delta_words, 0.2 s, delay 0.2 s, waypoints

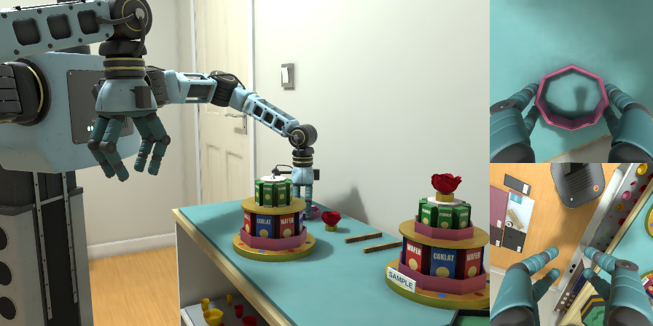R -176 120 643, 0 100 0, 68 0 74, 35, tips 19 -26 131, 19 25 131, -19 26 131, -19 -26 131. L 166 367 1229, 0 100 0, 18 0 98, 93, tips 18 55 131, 19 -55 131, -19 -55 131, -19 55 132. Base. Camera 398, 0 18 98, 100 2 0

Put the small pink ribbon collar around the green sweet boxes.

R near 1 tipaway 0 open 1t500502500i500500500m500500500r500501500 L up 10 close 4t500499500i500503500m500502500r500498500 B500500500
